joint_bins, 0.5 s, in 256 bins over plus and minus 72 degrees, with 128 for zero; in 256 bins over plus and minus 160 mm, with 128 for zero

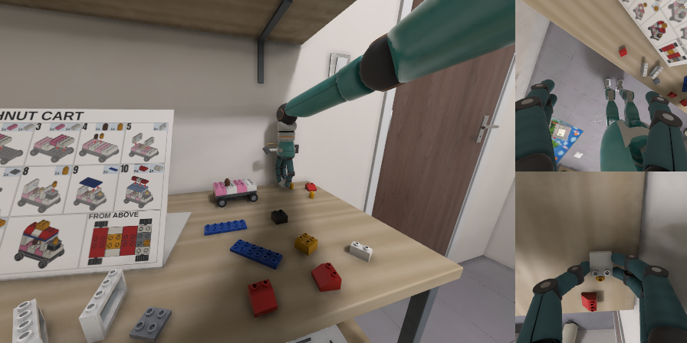R joints 80 77 -81 50 106 -74 22, 525 -578 33, -1 0 -100, 85 -53 -1, 27, tips 0 -22 145, 12 22 147, -12 22 147. L joints 112 71 -59 98 110 -111 149, 456 220 342, 0 0 -100, 0 -100 0, 126, tips 0 75 145, 12 -74 147, -12 -74 147. Torso joints 448. Base. Head -46 15. Camera 171 -67 237, 67 -69 -27, -72 -70 0

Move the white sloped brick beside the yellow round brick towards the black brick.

134 145 121 164 127 133 196 25 128 128 128 128 128 128 128 128 128 128 128 128 128 128 128 128 255 128 128 128 128 128 128 128 128 128 128 128 128 128 128 128
